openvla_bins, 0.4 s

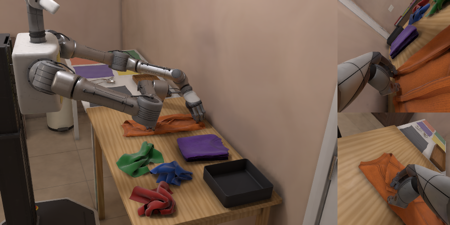R -89 74 1956, 10 97 23, -50 -15 85, 27, tips 15 29 134, 25 72 135, 7 72 135, -11 73 131. L 146 34 2049, 28 91 30, -38 -18 91, 27, tips 15 -29 134, 25 -72 135, 7 -72 135, -11 -73 131. Base. Camera 1747, 4 -90 -44

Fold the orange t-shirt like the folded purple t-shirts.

132 128 117 127 137 131 70 128 128 128 128 129 128 128 129 128 128 128 128 123 116 125 129 120 128 71 128 128 128 128 127 128 128 127 128 128 127 128 128 128 128
